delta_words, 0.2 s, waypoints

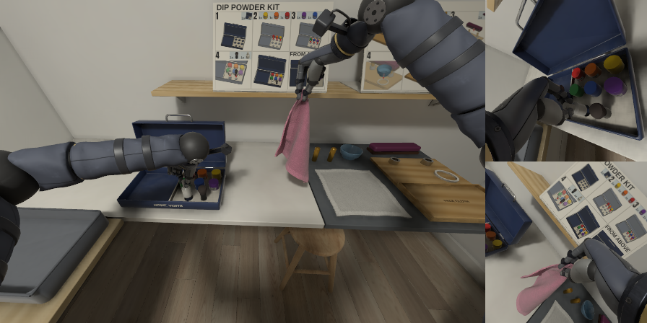R 169 133 498, -7 99 16, -38 -17 91, 0, tips 12 40 125, 23 48 124, 7 52 127, -10 43 56, -22 42 51. L -195 398 424, -20 98 -6, 52 5 -85, 8, tips 15 -37 124, 24 -58 125, 6 -60 125, -10 -42 56, -22 -42 51. Base. Head -4 36. Camera 497, 0 59 81, 100 0 0

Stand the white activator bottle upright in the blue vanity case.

R right 0t510547471i494482489m496474483r500500500l500500500 L right 2 down 6 near 1 tipaway 2 tipleft 1 close 8t501483494i498508497m500509496r500501501l500500500 B500500500
